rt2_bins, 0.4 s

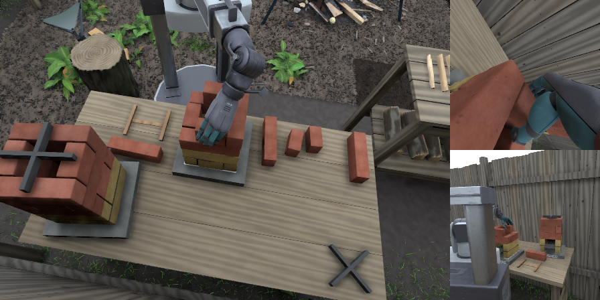R 663 -36 280, -17 -39 -91, 93 -37 -1, 77, tips 10 1 122, 21 91 122, 4 95 123, -13 95 119, -28 94 102. Base. Camera 1070 -106 990, -42 12 -90, 19 98 4

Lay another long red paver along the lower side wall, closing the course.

0 127 124 161 130 128 128 64 132 131 128 128 125 128 128 127 127 128 124 128 128 125 130 128 128 128
